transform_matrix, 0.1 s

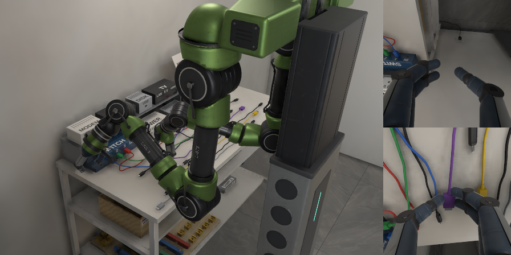R 456 -60 826, 1 9 -100, -100 7 0, 12, tips 0 -13 144, 12 14 146, -12 19 147. L 493 276 971, 43 -1 -90, 1 100 0, 24, tips 0 21 145, 12 -20 147, -12 -20 147. Base. Camera -386 951 1764, 49 -70 -51, -81 -59 3
right matrix: -0.074 -0.997 0.008 0.456 -0.993 0.075 0.088 -0.060 -0.088 -0.002 -0.996 0.826; gripper: 0.012; thumb: 0.000 -0.013 0.144; index: 0.012 0.014 0.146; middle: -0.012 0.019 0.147
left matrix: -0.904 0.009 0.428 0.493 0.007 1.000 -0.007 0.276 -0.428 -0.004 -0.904 0.971; gripper: 0.024; thumb: 0.000 0.021 0.145; index: 0.012 -0.020 0.147; middle: -0.012 -0.020 0.147
base: 0.000 0.000 0.000

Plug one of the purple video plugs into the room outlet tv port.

right matrix: -0.329 -0.944 0.023 0.476 -0.940 0.329 0.089 -0.132 -0.091 0.008 -0.996 0.835; gripper: 0.000; thumb: 0.000 -0.003 0.140; index: 0.012 0.008 0.144; middle: -0.012 0.007 0.144
left matrix: -0.904 0.010 0.428 0.493 0.008 1.000 -0.006 0.275 -0.428 -0.002 -0.904 0.971
